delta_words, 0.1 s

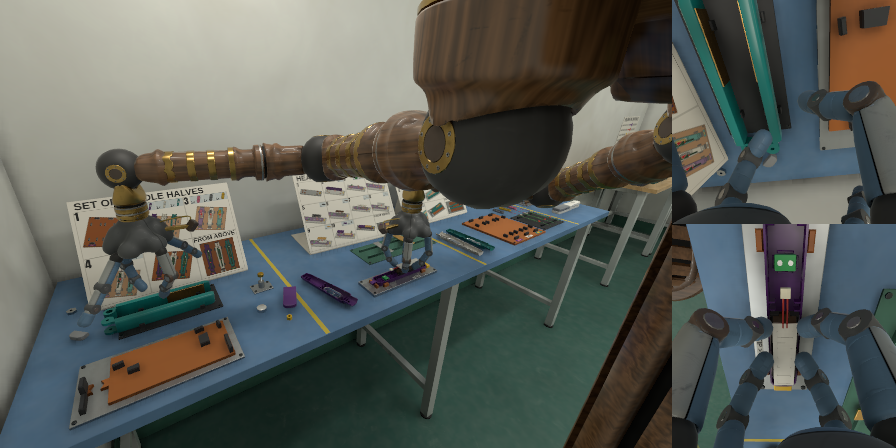R 229 488 843, 0 100 0, 21 0 98, 40, tips 0 -29 179, 31 1 179, 0 31 179, -30 0 179. L -428 424 602, 0 100 0, 93 0 -36, 47, tips 0 33 179, 146 0 157, 0 -33 179, -144 0 159. Base. Camera 1339, 1 39 92, 100 -2 0

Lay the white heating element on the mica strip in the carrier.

R right 0 open 4t500497500i503499500m500502500r497500500 L right 0 open 1t500500499i500500500m500500500r498500498 B500500500
